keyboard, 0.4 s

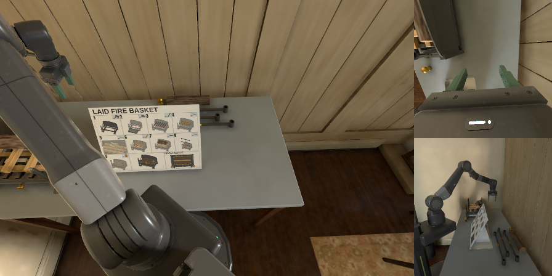R -576 549 606, -16 99 -2, -2 1 100, 72. Base. Camera 810, 0 83 55, 100 0 0

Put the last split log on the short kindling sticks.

> d103 f30 w38 l2
